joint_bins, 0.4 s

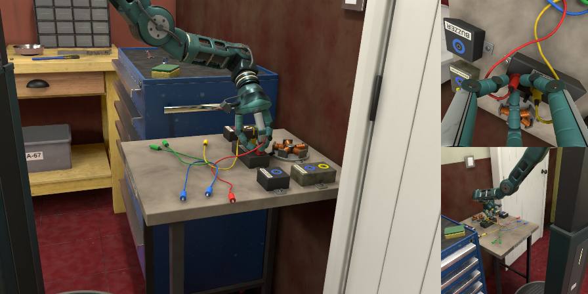R joints -25 32 46 -52 -91 -61, 545 77 856, 20 -20 -96, -7 97 -22, 21, tips 0 -19 152, 16 9 152, -16 9 152. Torso joints 791. Base. Camera 338 -949 1246, 9 93 -36, 100 -9 3

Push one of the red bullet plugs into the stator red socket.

128 125 138 128 124 122 43 128 128 128 127 128 127 129 128 128 128 128 128 128
